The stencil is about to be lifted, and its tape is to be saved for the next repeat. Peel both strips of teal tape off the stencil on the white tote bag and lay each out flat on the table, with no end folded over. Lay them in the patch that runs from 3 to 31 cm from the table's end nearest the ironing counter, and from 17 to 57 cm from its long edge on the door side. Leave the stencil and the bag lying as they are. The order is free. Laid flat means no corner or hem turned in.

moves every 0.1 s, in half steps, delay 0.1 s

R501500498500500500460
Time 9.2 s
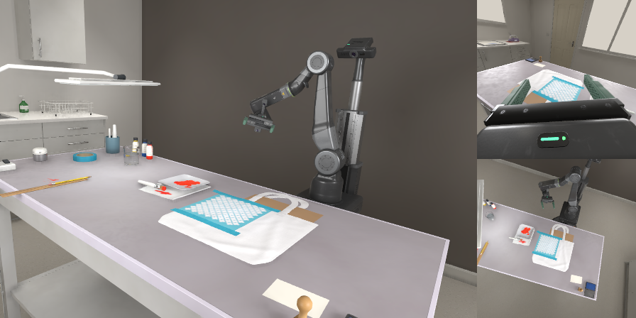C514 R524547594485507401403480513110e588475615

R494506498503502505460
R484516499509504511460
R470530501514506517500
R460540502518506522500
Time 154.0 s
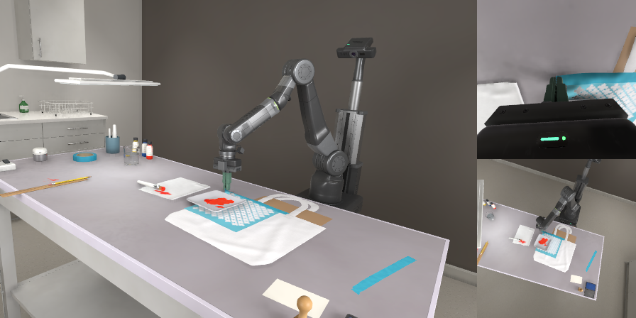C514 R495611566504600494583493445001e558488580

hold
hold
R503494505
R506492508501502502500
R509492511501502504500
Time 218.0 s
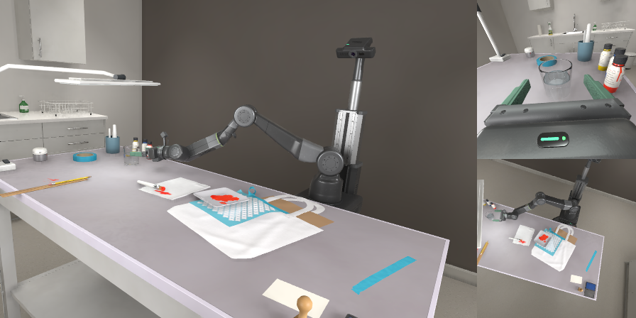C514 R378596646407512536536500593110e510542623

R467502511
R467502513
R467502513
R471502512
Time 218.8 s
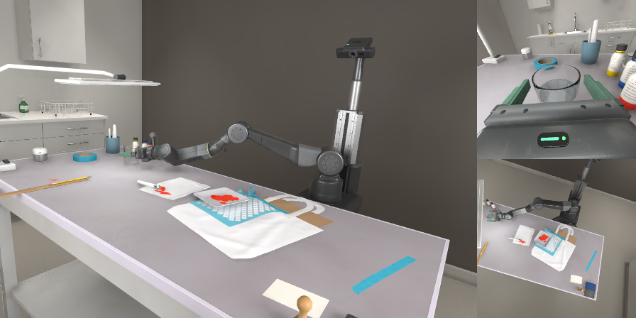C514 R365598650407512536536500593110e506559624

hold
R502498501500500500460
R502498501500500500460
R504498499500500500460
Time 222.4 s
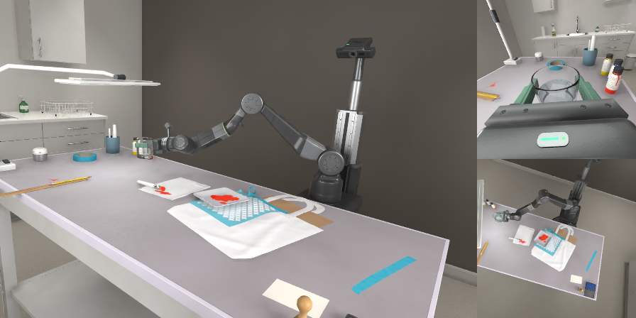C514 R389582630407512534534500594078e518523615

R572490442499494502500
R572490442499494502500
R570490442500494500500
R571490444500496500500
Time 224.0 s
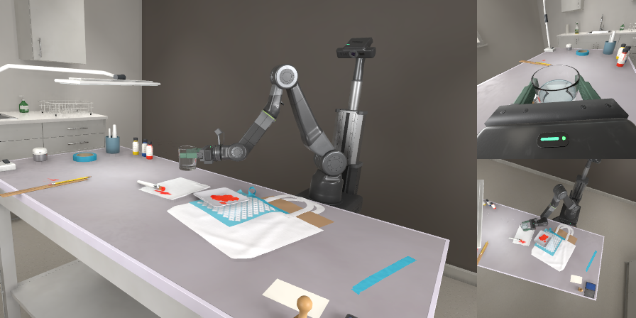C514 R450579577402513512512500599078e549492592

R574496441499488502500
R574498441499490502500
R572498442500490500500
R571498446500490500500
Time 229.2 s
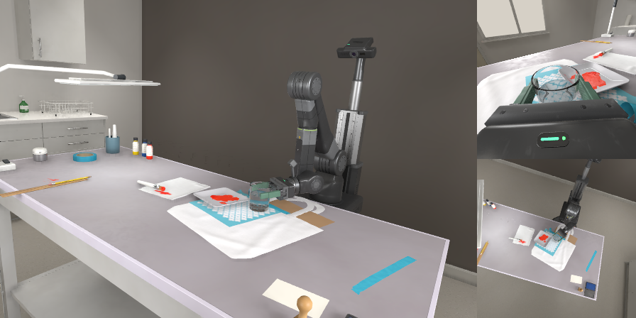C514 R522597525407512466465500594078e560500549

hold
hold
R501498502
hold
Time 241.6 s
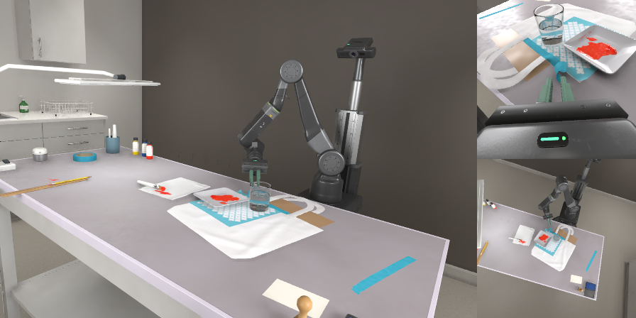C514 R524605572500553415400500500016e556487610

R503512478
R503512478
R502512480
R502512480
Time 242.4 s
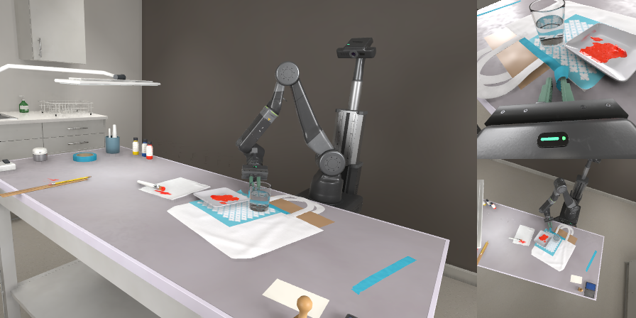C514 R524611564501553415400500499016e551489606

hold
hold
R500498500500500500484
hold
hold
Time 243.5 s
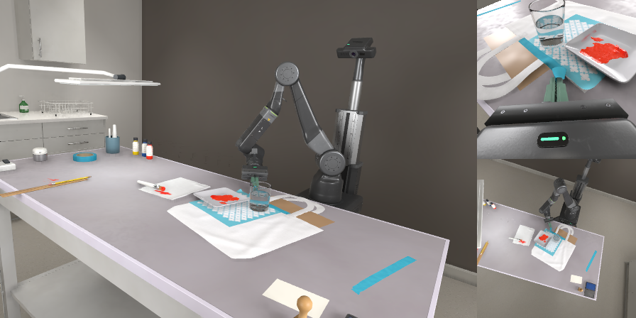C514 R524611564501553415400500500001e551489606

R511474499507502496500
R511478497514506490500
R507490498518508482500
R505494497521508479500
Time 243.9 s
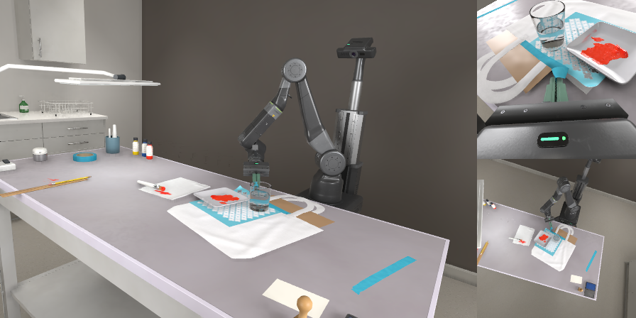C514 R526607563502560420400508504001e559485603

R505496497521510479500
R507496498523510478500
R506496500523510478500
R507496498523510478500
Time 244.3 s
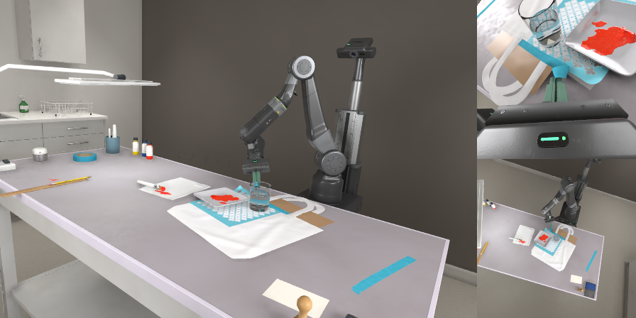C514 R526606563508571430404523513001e566481598

R507496498523512478500
R507494498522512477500
R507494498522510477500
R509494498523510478500
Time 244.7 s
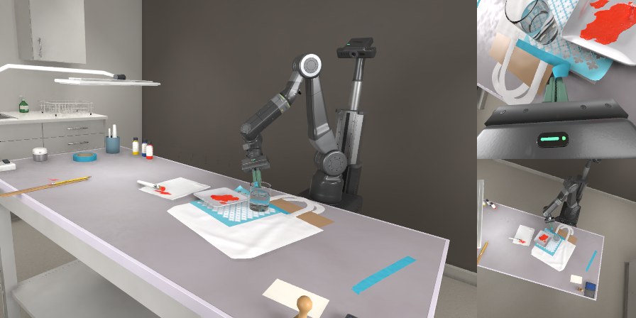C514 R527605563516580442410536526001e570480595

R509494498523510478500
R509494498522512477500
R509496498518512474500
R509498497512516474500
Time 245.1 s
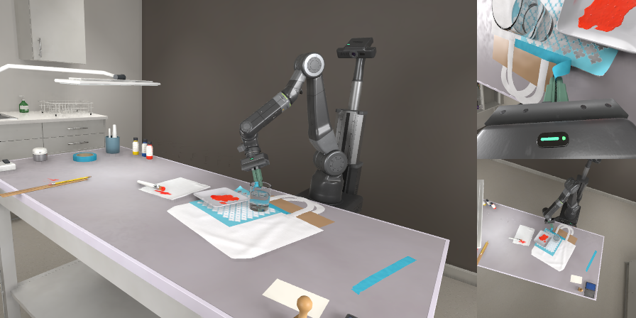C514 R529604562524584452419545538001e571480592

R512502493505520476500
R514504494501522475500
R514504494499524475500
R512504493501524475500
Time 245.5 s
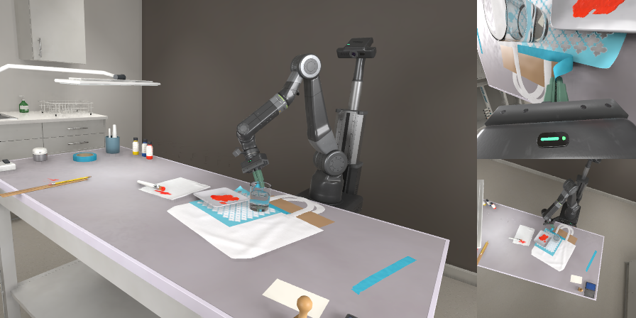C514 R531605561534580450438559552001e566482591

R512502493501524477500
R512502493501524477500
R512502493499524475500
R512504493499522475500
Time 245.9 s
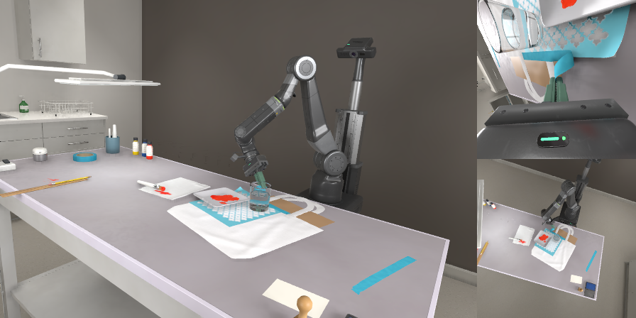C514 R533606560537574444456567560001e563483592

R512504493501522477500
R515502492500522479500
R515502492499520481500
R517502493500516487500
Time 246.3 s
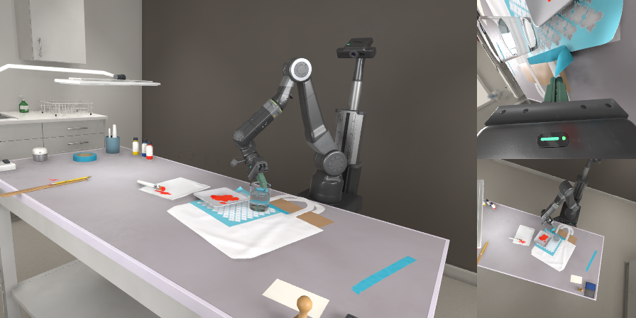C514 R536607558539567438479573565001e559485592

R520502489498514493500
R524500489499514498500
R527500487498514499500
R527500487498514499500
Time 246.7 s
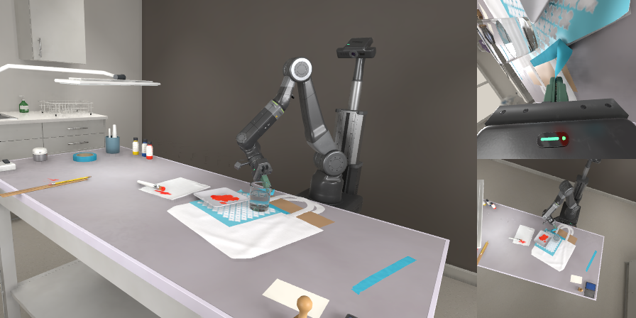C514 R540607555535565432490574566001e561484593

R527500487496512499500
R527500487496512499500
R522500488498512499500
R515500492
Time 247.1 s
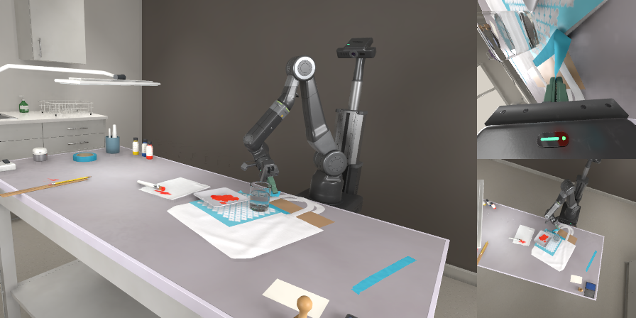C514 R545608552528563428497576565001e564483593

R507500498
hold
hold
R516498490498504499500
R532498478498506499500
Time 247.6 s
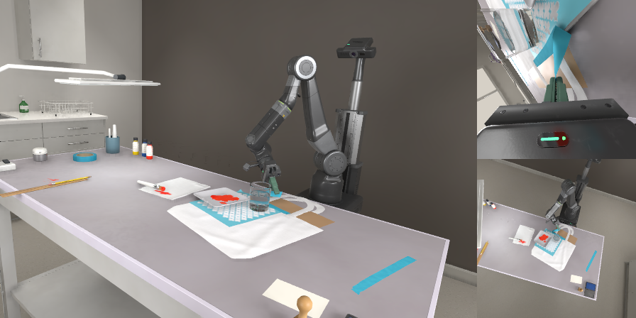C514 R546608552528563428497576565001e564483593

R541500475498506499500
R542500473498508499500
R542498473499508498500
R542498473499508498500
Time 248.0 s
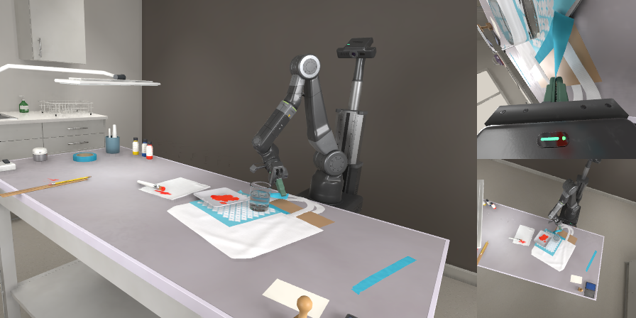C514 R554608546524562425502577564001e569481591

R542498473498508499500
R542498473500506500500
R542498473500506500500
R540498470499506498500
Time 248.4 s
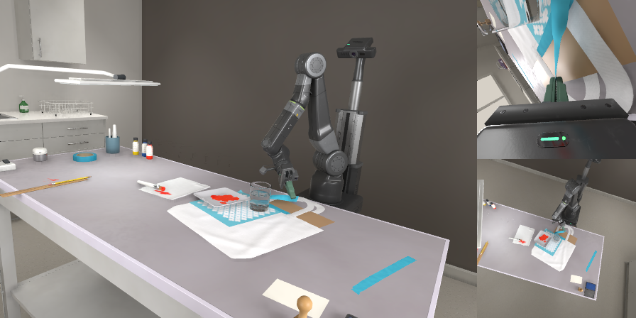C514 R562607540520562424505577564001e574479588

R538498470499504498500
R538498470499504498500
R540500470498504499500
R540500470498504499500
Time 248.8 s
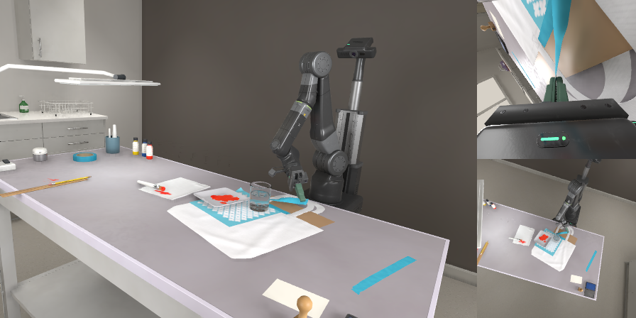C514 R570607533518561423509577563001e577479585

R538498470499504498500
R538498472501504498500
R540498472501504498500
R538498470
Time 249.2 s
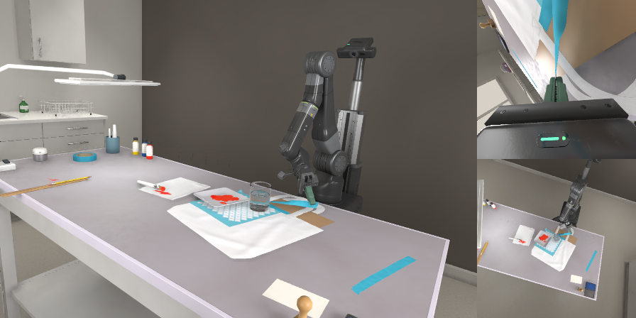C514 R578607527516561422511577563001e581478581

R539498468498502499500
R539498468
R537498469
R537498469
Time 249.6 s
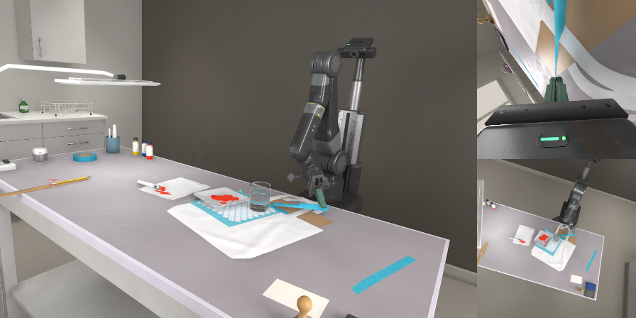C514 R586607520515560422512577562001e585478577

R534498471
R531498474
R519498485
hold
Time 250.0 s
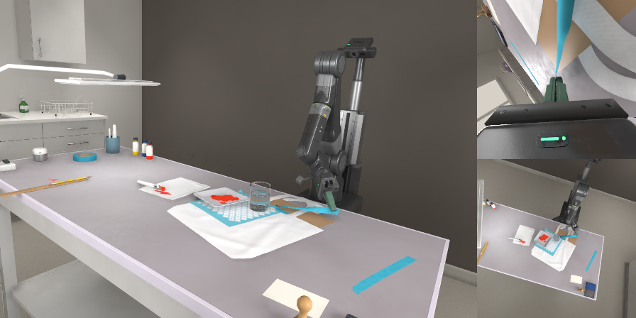C514 R593607513515560422512578562001e588478574

hold
hold
hold
hold
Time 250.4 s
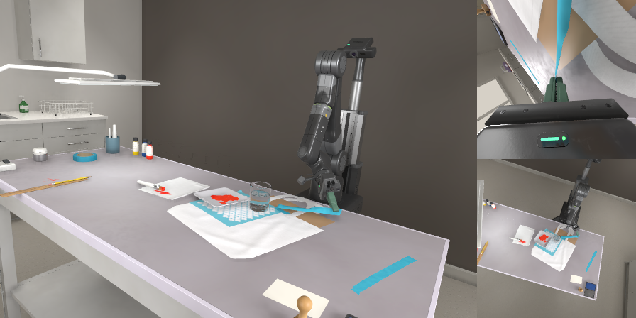C514 R593607513515560421512578562001e588478574

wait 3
R512498489
R524496476500498500500
R533496468499496502500
R535496469
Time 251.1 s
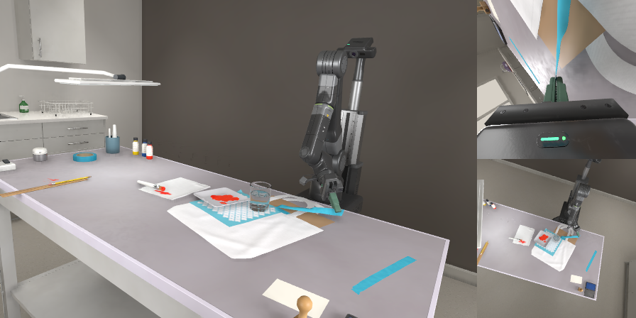C514 R595606511516560422512578562001e590478573

R535496467499498502500
R533494466498496501500
R528482471496494501500
R520464475491492502500
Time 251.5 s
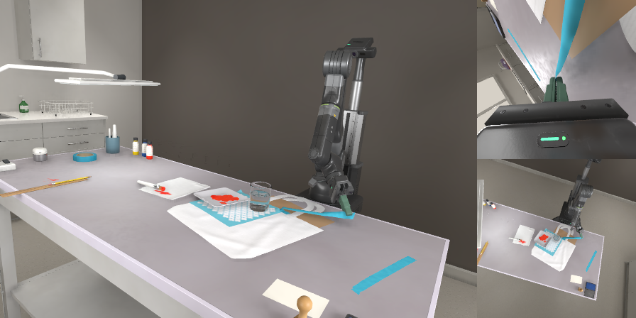C514 R603605502517560422509578562001e595478571

R505442485485488502500
R491428495481486501500
R479420500479486500500
R474420505479488502500
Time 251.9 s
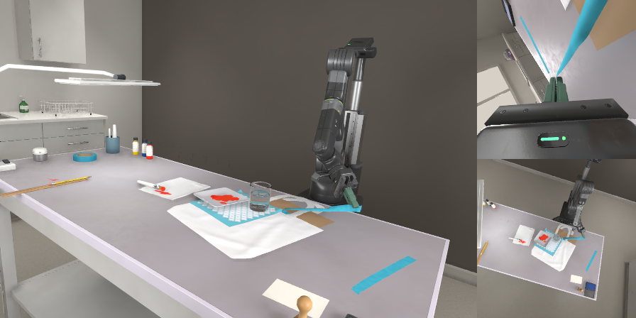C514 R603593500523551417503585553001e600474584

R464422510480490504500
R456424516480492504500
R451426517479492506500
R451426517481494507500
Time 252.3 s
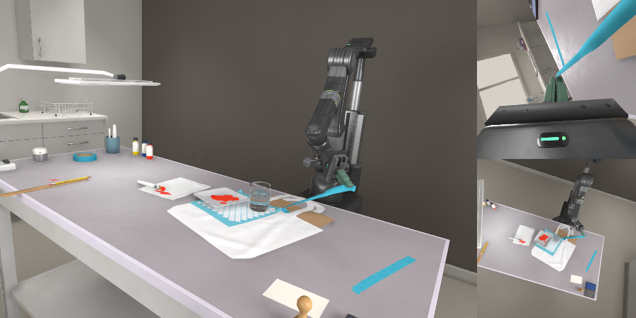C514 R596578502528541413497591542001e604473595

R449430518483494507500
R448436520484496510500
R444442519488498511500
R444446519490498514500
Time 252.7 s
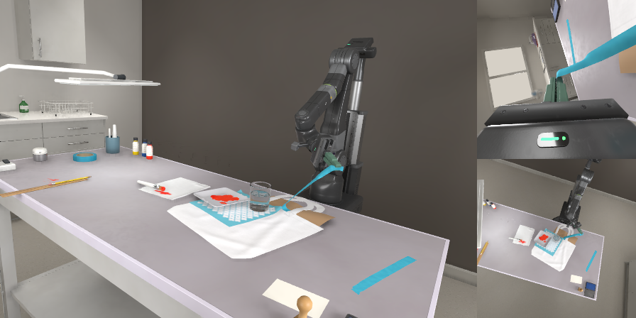C514 R584562507529531410489595529001e612472605

R444448520492498514500
R446450519492498512500
R458452514493500510500
R472454508495500511500
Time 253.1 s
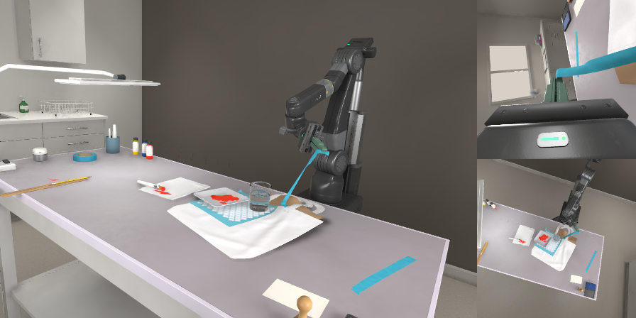C514 R572551511528529408479595523001e615473607

R484456504497500510500
R491456503498498508500
R491456502498498506500
R491458502500500506500
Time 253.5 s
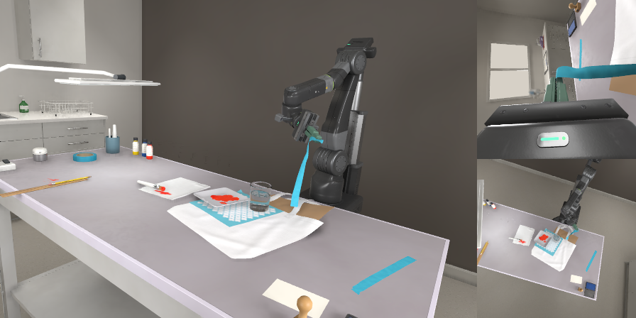C514 R569541513527529408473594522001e620473610

R493460502500500506500
R495464503498500506500
R496478501499500504500
R498492499
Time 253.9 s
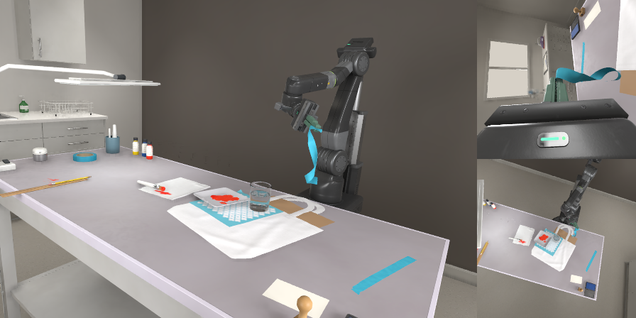C514 R567533513525530408469593521001e624474613

hold
hold
hold
hold
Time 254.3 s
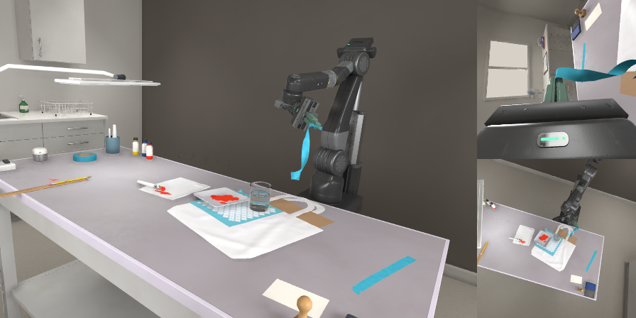C514 R567533513525530408469593522001e624474613

hold
hold
hold
hold
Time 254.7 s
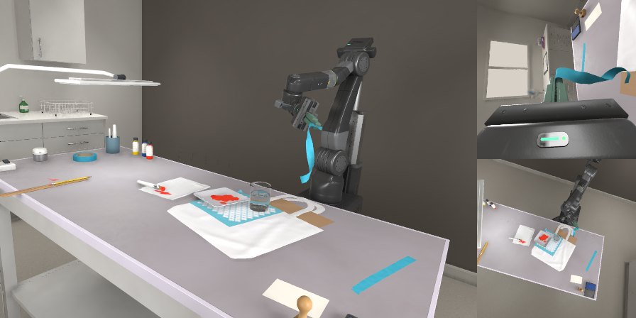C514 R567533513525530408469593522001e624474613

hold
hold
hold
hold
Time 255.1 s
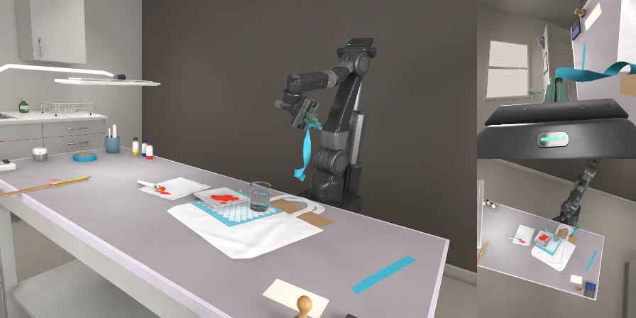C514 R567533513525530408469593522001e624474613

hold
hold
hold
hold
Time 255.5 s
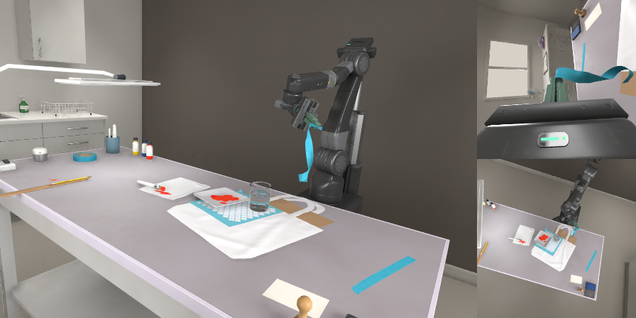C514 R567533513525530408469593522001e624474613

hold
hold
hold
hold
